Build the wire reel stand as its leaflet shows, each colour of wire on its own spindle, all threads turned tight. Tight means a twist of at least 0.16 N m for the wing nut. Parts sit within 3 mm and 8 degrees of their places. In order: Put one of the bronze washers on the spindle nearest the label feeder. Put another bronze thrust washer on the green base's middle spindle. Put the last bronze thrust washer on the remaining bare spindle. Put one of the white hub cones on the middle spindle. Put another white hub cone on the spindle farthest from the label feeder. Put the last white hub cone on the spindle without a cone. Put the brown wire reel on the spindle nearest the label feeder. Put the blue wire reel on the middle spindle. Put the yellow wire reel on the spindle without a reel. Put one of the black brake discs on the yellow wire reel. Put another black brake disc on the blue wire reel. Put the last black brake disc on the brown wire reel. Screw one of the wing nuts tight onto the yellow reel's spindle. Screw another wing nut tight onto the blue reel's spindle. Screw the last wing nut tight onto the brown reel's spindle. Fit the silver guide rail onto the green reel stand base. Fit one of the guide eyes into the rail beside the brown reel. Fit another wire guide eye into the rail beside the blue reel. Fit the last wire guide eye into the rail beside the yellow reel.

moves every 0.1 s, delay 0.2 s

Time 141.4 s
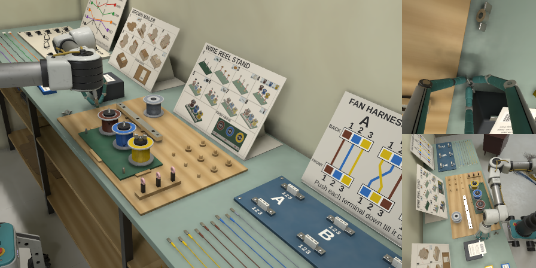C530 R402683612504597524469479593017t500485700i513508700m487507700e422606506

R498500504488503503500t500496500m498501500
R499500507483503504500
R499500508480503504500t500497500m501499500
R499500506484502503500
R498499503490501502500
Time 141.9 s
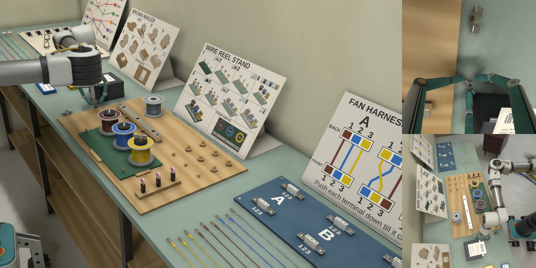C530 R401683612503599514476487596031t500479699i519511700m480512700e420604512

Rt500501500
R499498500
hold
hold
R500499503500503500500
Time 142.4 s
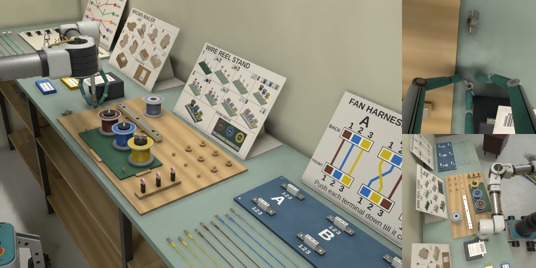C530 R401684612500600500478500597031t500478699i519511700m481511700e415603521

R502499504500504500500t500502500i497498500m503498500
R502500504500504500500t500504500i495497500m504497500
R502500503t500504500i495497500m504497500
Rt500504500i495497500m505498500
Rt500504500i495497500m505498500
R499499501t500504500i495497500m505498500
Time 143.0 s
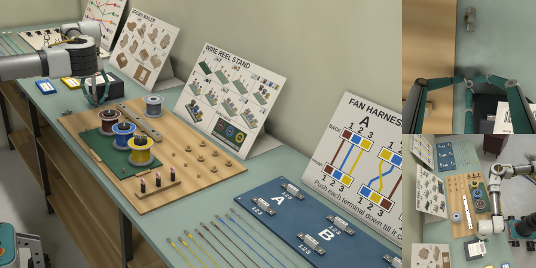C530 R402684613500600500481500598022t500481699i514508700m485508700e415603522

Rt500504500i499500499m501500499
Rt500505500m500500499
Rt500505500
Rt500502499i494496498m505497499
Rt500505497i487492496m513493496
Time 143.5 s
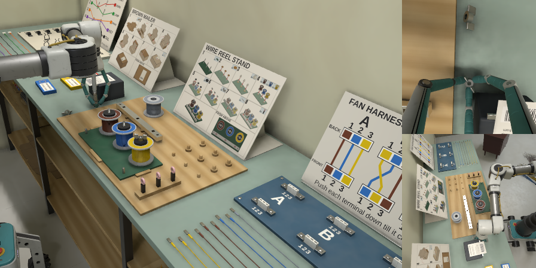C530 R402684613500600500481500598016t500487700i513508700m487507699e415603522

R499497500t500510496i481489493m519490493
R500489499t500513495m519491492
R502479494500502500500
R509470480500509500500i482492493e510482478
R517467463500518500500t500511496i481492492e517479462
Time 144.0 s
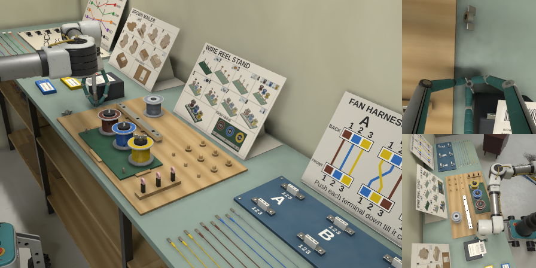C530 R402683613500600500481500598012t500488699i511505699m488506699e415603522

R524466448500525500500m518491493e521479448
R528467440500529500500e521481439
R530468436500531500500e518481437
R531468435500531500500
R531469435499531501500
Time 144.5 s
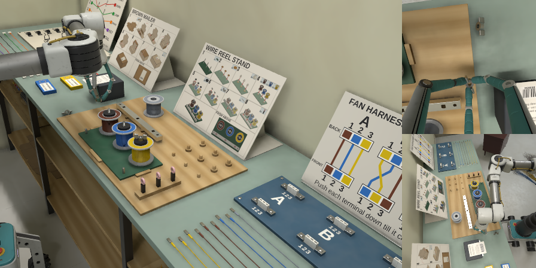C530 R409672600500600501503499600012t500489698i511506699m488506699e421595508

R531469435499531501500
R531469435499531501500
R531468435499531500500e500485436
R531468435499531500500e496483436
R531468435499531500500t500510497i481492492m519492492
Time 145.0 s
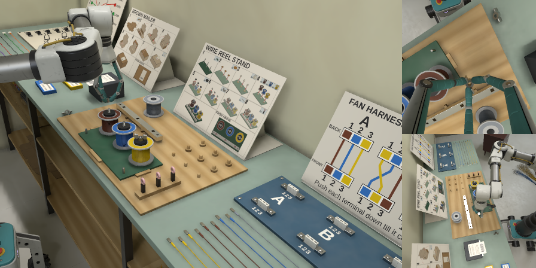C530 R422660575500600501544499590012t500489698i511506699m488506699e426589483

R531469435499531500500
R530473435500532500500
R529486437500533500500
R527500442500533500500
R521513455499527500500
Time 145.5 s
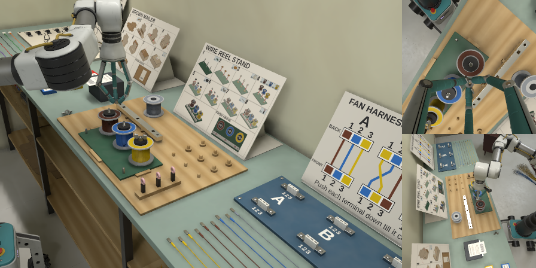C530 R436648550500600501576499565012t500489698i511506699m488506699e424584459

R514518469499520500500e493509473
R507515484499512500500i480493493m520492492
hold
hold
hold
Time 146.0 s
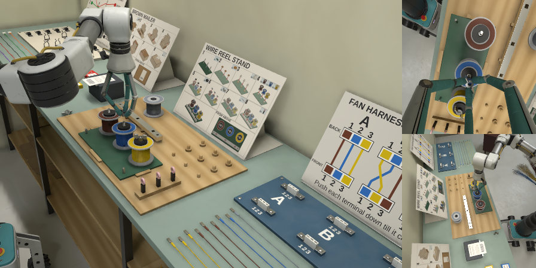C530 R444652533500600501594500535012t500489698i511506699m488506699e421586444

R499499500
hold
R498499500
R496503502501500497500
R493507503503500495500
R492510504504500494500
R493510503504500495500t500508497i480492492m521493492
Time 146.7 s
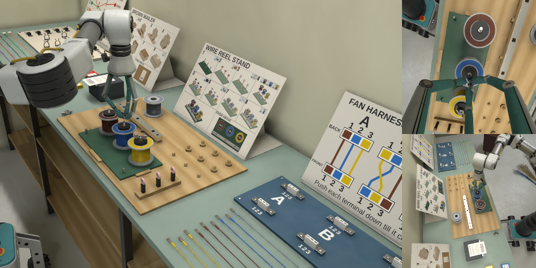C530 R445653533501600501594499533012t500490698i511507700m488507699e421586444

R495509502
R497509501
R498508501
R499508501500504500500
R499505501501523501500
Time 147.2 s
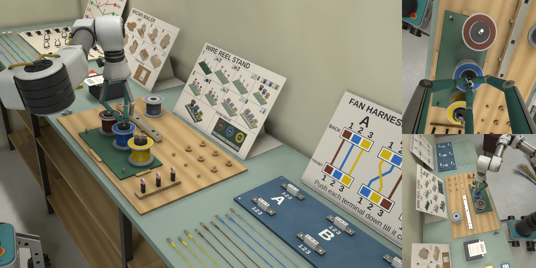C530 R443657534506600505594493533012t500490698i511507700m489507699e420589441

R499502501503544502500e499499498
R499500500504562502500
R499500500505571503500t500508498i478495492m519491492
R499500500505575503500
R499500500505573503500t500506498i483496494m514492494e499498498
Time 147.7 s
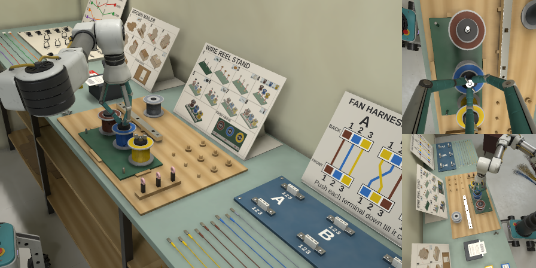C530 R443659534506600505600494499012t500489698i512505700m490508699e421589441

R499499500503554502500t500502499i494499498m505498498
R499498500501532502500t500500499i500501500m499501500
R501497502498514504500t500499500i501501500
R503495503496505507500t500499500i500502500m498501501
R503495503497502507500t500498500i500502500m497501501
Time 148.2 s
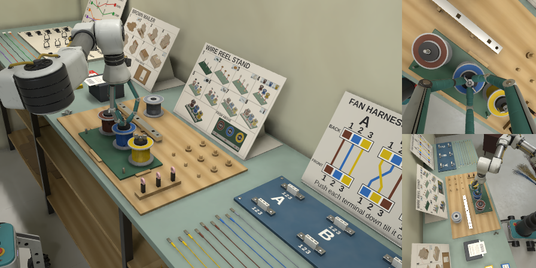C530 R443659534506600504567499426014t500488698i515505700m490508699e420588441

R504496502500497506500t500495500i504504500m494503501
R509498501502479505500t500487500i509506499m490505500
R515499501504458505500t500479500i512508499m486507500
R517501506504442507500t500474500i514509500m484508500e505509511
R516502512504434508500t500479500i514509500m482510499e509509524
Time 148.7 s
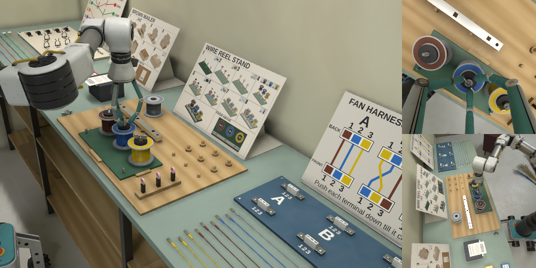C530 R444658534498600502567502426029t500480699i519510700m483511700e422588444

R513503518503431509500t500490501i512508500m486507500e512508537
R508504523501429511500t500498501m492504500e513509548
R504505526499429512500t500502500m498501500e513510558
R501505526497432512500e511508563
R498504519497450509500t500501500i501500500
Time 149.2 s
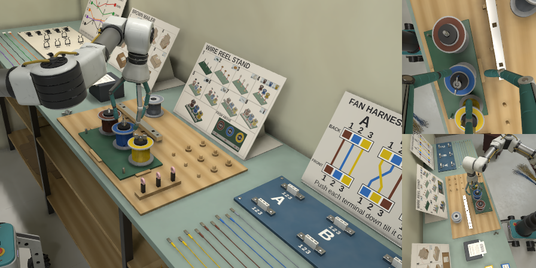C530 R449659538486599499599514499080t500452700i539523699m460523700e425591454

R498501512498470506500
R498500504
hold
hold
hold
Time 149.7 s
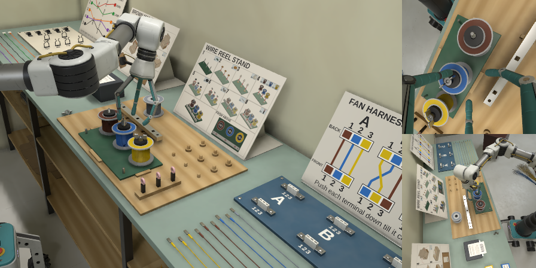C530 R449661544479597485579526556080t500454700i540523699m460523699e427593471

R505499504500500499500
R511499506
R517499504
R520499499500500499500
R519498491
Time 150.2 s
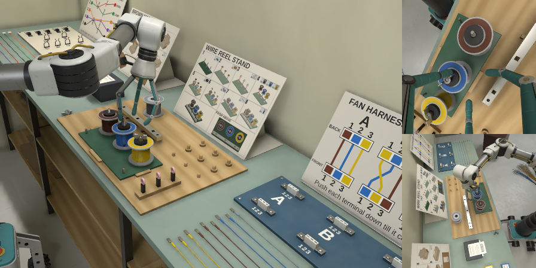C530 R451661545479597485578526557081t500452700i540523699m460523699e427593472

R515498485t500504499
R507499480t500504499
R499499477t500503500
R490499479
R483499484t500498501
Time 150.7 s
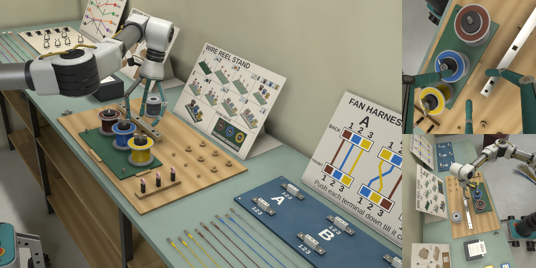C530 R457661542480597485579525556079t500455699i540523699m460523699e427594472

R478499493e498498485
R476499502t500494500
R478499510t500493500
R483499517t500493500
R491499522
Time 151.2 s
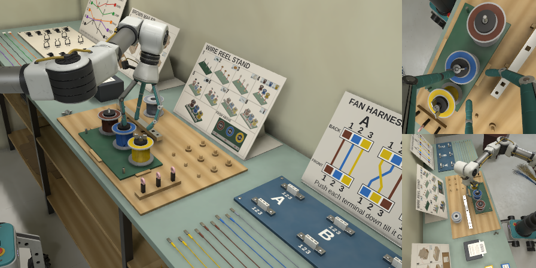C530 R452661537480597485578525557077t500458699i540523699m460523699e427593464

R499499524
R508499521
R515499516
R519499507t500503500
R520498499t500505500
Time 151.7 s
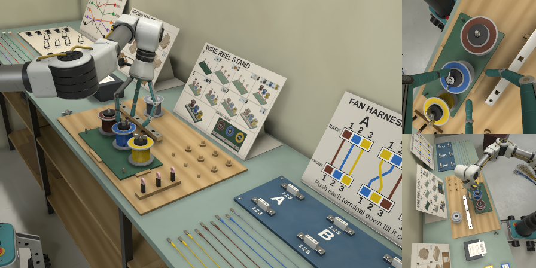C530 R450661543480597485578525557083t500449699i540523699m460523699e427593470

R518498490t500507500
R514498483t500508500
R507499478
R498499477t500503500
R489500479e498499476
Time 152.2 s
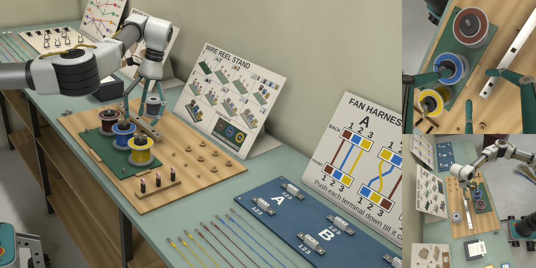C530 R456661544479597485579525556080t500453700i540523699m460523699e427594473

R482499485
R478499494t500497500
R476499502t500494500
R479499511t500493501
R483499518t500493501
